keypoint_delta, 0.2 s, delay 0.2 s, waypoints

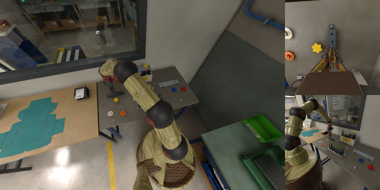R -298 812 565, 1 100 0, -27 0 96, 4. Base. Camera 891, 0 84 54, 100 -1 0

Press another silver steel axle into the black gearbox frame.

R527421491499499506501499497 B501500500
